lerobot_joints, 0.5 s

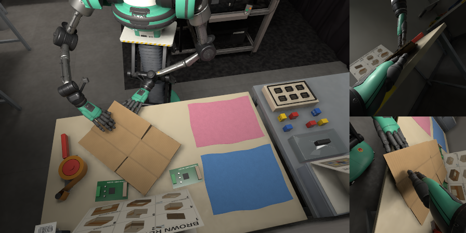R joints 26 40 -35 94 60 -71 -57, 460 -202 834, 12 -25 -96, 17 96 -23, 29, tips 56 104 74, 27 142 98, 5 153 102, -18 145 97, -39 120 88. L joints 2 25 -67 98 -66 -44 90, 330 -42 759, 50 -18 -85, -79 32 -53, 29, tips 56 -104 74, 26 -144 97, 4 -152 104, -18 -145 98, -40 -121 88. Torso joints 341. Base. Camera 898 269 1711, -51 -7 -86, -14 99 0
{"right_j1.pos": 25.6, "right_j2.pos": 40.0, "right_j3.pos": -34.9, "right_j4.pos": 93.7, "right_j5.pos": 60.1, "right_j6.pos": -71.2, "right_j7.pos": -57.4, "right_grip.pos": 30, "right_thumb_x.pos": 56.0, "right_thumb_y.pos": 103.8, "right_thumb_z.pos": 74.4, "right_index_x.pos": 26.9, "right_index_y.pos": 142.1, "right_index_z.pos": 97.9, "right_middle_x.pos": 4.7, "right_middle_y.pos": 153.3, "right_middle_z.pos": 101.8, "right_ring_x.pos": -17.6, "right_ring_y.pos": 145.2, "right_ring_z.pos": 97.1, "right_little_x.pos": -39.4, "right_little_y.pos": 120.4, "right_little_z.pos": 88.5, "left_j1.pos": 1.9, "left_j2.pos": 25.1, "left_j3.pos": -67.3, "left_j4.pos": 97.6, "left_j5.pos": -66.1, "left_j6.pos": -43.6, "left_j7.pos": 89.6, "left_grip.pos": 30, "left_thumb_x.pos": 55.8, "left_thumb_y.pos": -104.1, "left_thumb_z.pos": 74.1, "left_index_x.pos": 26.5, "left_index_y.pos": -143.8, "left_index_z.pos": 96.8, "left_middle_x.pos": 3.8, "left_middle_y.pos": -151.7, "left_middle_z.pos": 103.8, "left_ring_x.pos": -18.1, "left_ring_y.pos": -144.8, "left_ring_z.pos": 97.5, "left_little_x.pos": -39.6, "left_little_y.pos": -120.7, "left_little_z.pos": 88.1, "t1.pos": 340.5, "forward.pos": 0.0, "left.pos": 0.0, "turn_left.pos": 0.0}

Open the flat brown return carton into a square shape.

{"right_j1.pos": 26.9, "right_j2.pos": 39.6, "right_j3.pos": -37.0, "right_j4.pos": 93.1, "right_j5.pos": 57.5, "right_j6.pos": -73.5, "right_j7.pos": -56.9, "right_grip.pos": 15, "right_thumb_x.pos": 56.1, "right_thumb_y.pos": 104.1, "right_thumb_z.pos": 74.6, "right_index_x.pos": 27.9, "right_index_y.pos": 141.3, "right_index_z.pos": 99.9, "right_middle_x.pos": 14.1, "right_middle_y.pos": 134.5, "right_middle_z.pos": 117.9, "right_ring_x.pos": -17.7, "right_ring_y.pos": 145.2, "right_ring_z.pos": 97.1, "right_little_x.pos": -40.2, "right_little_y.pos": 122.4, "right_little_z.pos": 85.4, "left_j1.pos": 1.8, "left_j2.pos": 25.2, "left_j3.pos": -67.0, "left_j4.pos": 97.8, "left_j5.pos": -67.0, "left_j6.pos": -44.0, "left_j7.pos": 90.8, "left_grip.pos": 36, "left_thumb_x.pos": 55.3, "left_thumb_y.pos": -103.4, "left_thumb_z.pos": 74.3, "left_index_x.pos": 26.5, "left_index_y.pos": -143.8, "left_index_z.pos": 96.9, "left_middle_x.pos": -2.7, "left_middle_y.pos": -163.6, "left_middle_z.pos": 86.8, "left_ring_x.pos": -18.0, "left_ring_y.pos": -144.8, "left_ring_z.pos": 97.6, "left_little_x.pos": -39.6, "left_little_y.pos": -122.4, "left_little_z.pos": 85.4, "t1.pos": 340.4, "forward.pos": 0.0, "left.pos": 0.0, "turn_left.pos": 0.0}
